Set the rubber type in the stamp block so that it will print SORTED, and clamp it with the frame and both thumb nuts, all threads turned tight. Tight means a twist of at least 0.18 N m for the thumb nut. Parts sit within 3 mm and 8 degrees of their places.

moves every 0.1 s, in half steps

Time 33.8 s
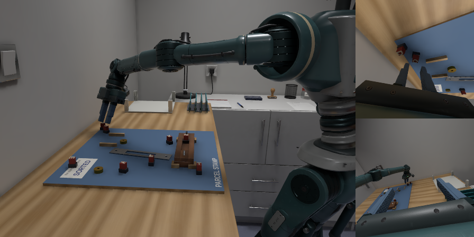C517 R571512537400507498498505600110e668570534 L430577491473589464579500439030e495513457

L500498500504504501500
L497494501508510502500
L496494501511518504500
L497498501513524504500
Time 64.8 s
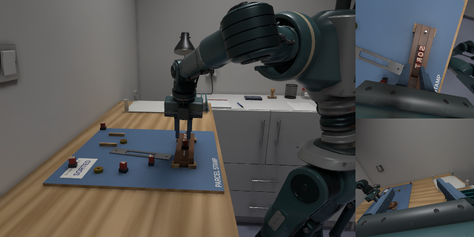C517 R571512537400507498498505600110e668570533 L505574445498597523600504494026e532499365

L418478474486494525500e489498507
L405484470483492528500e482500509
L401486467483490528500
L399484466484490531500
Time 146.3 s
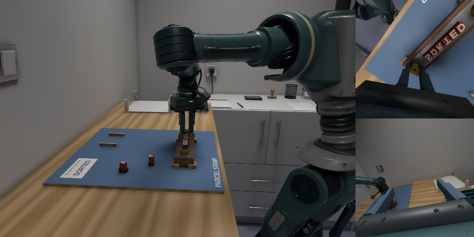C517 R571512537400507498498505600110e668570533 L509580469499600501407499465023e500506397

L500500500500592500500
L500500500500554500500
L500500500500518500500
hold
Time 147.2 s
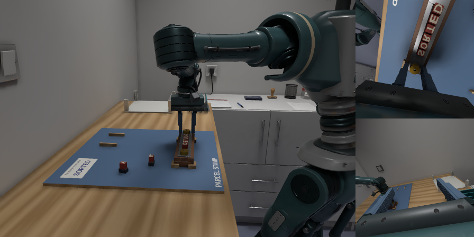C517 R571512537400507498498505600110e668570533 L509580470499600501400499498032e500506397

L500500500500494500500
L500500500500454500500
L500500500500412500500
L500500500500394500500
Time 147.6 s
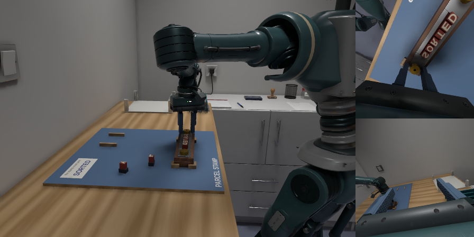C517 R571512537400507498498505600110e668570533 L509580469499600501407499464032e500506397

L500500500500392500500
L500500500500392500500
L500500500501392498500
L500500500501392498500
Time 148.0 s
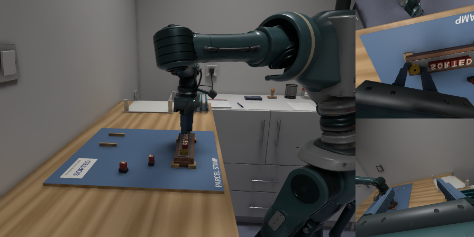C517 R571512537400507498498505600110e668570533 L509580470499600501454500411032e500506397

L500500500500390500500
L500500500500390500500
L500500500500392500500
L500500500500392500500
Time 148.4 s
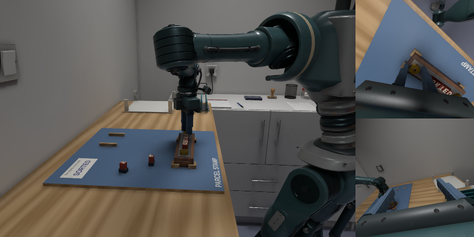C517 R571512537400507498498505600110e668570533 L509580469499600500545501410032e500506397

L500500500500392500500
L500500500500390500500
L500500500500392500500
L500500500502392501500
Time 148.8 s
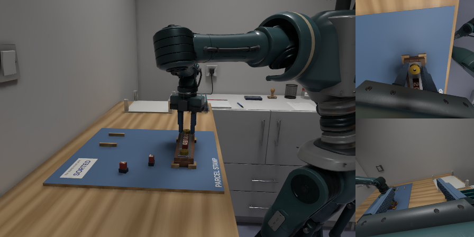C517 R571512537400507498498505600110e668570533 L509580469499600500596501473032e500506397

L500500500502392501500
L500500500500390500500
L500500500501392498500
L500500500501392498500
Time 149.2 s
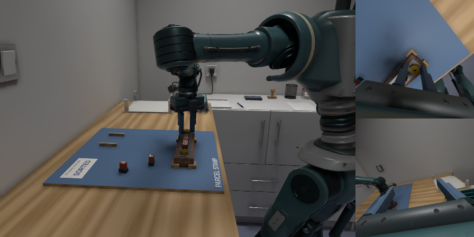C517 R571512537400507498498505600110e668570533 L509580470499600501585500553032e500505397

L500500500500392500500
L500500500500392500500
L500500500500392500500
L500500500500390500500
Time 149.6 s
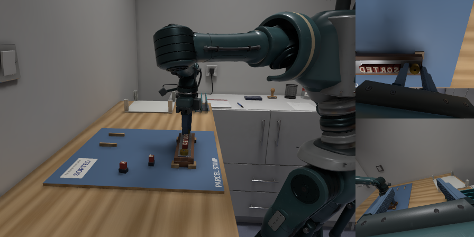C517 R571512537400507498498505600110e668570533 L509580469499600501529499596032e500505397

L500500500500390500500
L500500500500390500500
L500500500500392500500
L500500500501392498500
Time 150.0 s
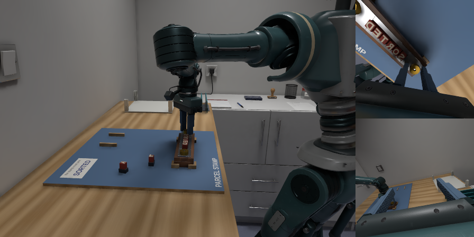C517 R571512537400507498498505600110e668570533 L509580469498600501440499580032e500506397

L500500500501400498500
L500500500500436500500
hold
hold
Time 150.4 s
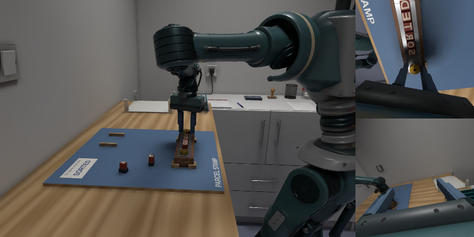C517 R571512537400507498498505600110e668570533 L509580469499600501409499542032e500505397

L500500500500500500488
hold
hold
hold
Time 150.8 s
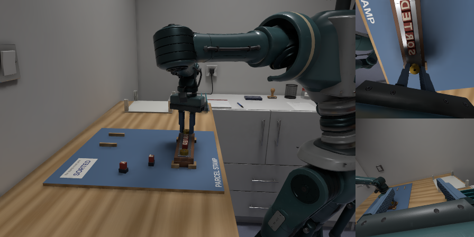C517 R571512537400507498498505600110e668570533 L509580469499600501409499542025e500505397

L500500500500508500500
L500500500500546500500
L500500500500588500500
L500500500500606500500
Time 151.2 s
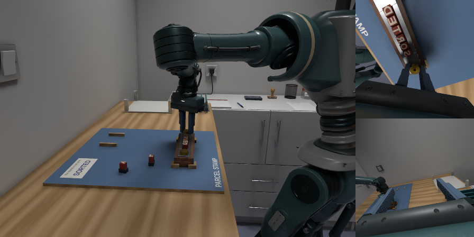C517 R571512537400507498498505600110e668570533 L509580469499600501429499570025e500505397

L500500500500608500500
L500500500500610500500
L500500500499610502500
L500500500499608502500
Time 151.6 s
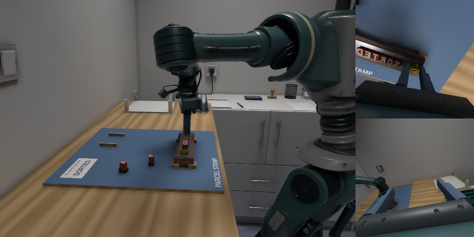C517 R571512537400507498498505600110e668570533 L509580469499600501504499600025e500505397

L500500500500608500500
L500500500500610500500
L500500500500610500500
L500500500500610500500
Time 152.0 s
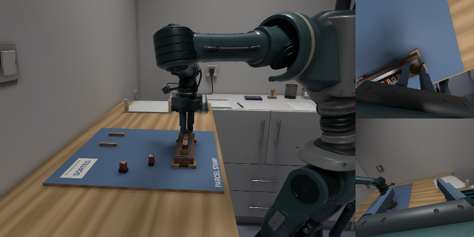C517 R571512537400507498498505600110e668570533 L509580469499600501576500565025e500505397

L500500500500610500500
L500500500500608500500
L500500500500610500500
L500500500499610502500
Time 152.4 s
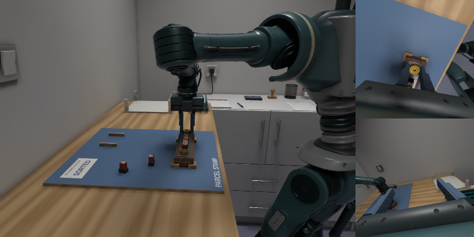C517 R571512537400507498498505600110e668570533 L509580469499600501600501497025e500505397

L500500500499610502500
L500500500500608500500
L500500500500608500500
L500500500500608500500
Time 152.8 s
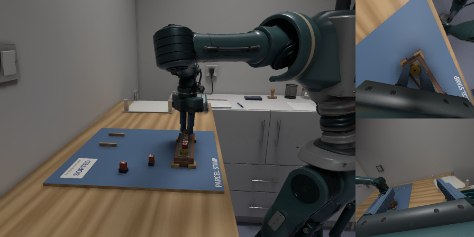C517 R571512537400507498498505600110e668570533 L509580469499600501557501418025e500506397

L500500500500610500500
L500500500500610500500
L500500500500608500500
L500500500500610500500
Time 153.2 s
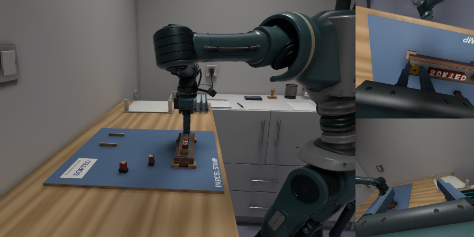C517 R571512537400507498498505600110e668570533 L509580469499600501478500402025e500505397

L500500500500610500500
L500500500500608500500
L500500500500608500500
L500500500500608500500
